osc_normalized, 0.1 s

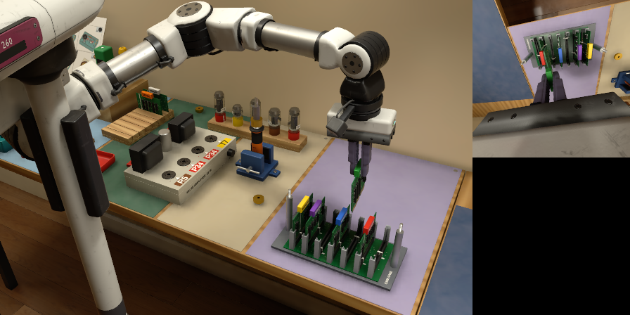R 389 -569 217, 2 -6 -100, 19 98 -6, 9. Base. Camera -398 -576 751, 80 25 -55, 27 -96 -4

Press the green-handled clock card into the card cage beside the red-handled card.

[-0.037, -0.094, -0.070, 0.031, 0.005, -0.026, 1.00, 0.000, 0.000, 0.000]
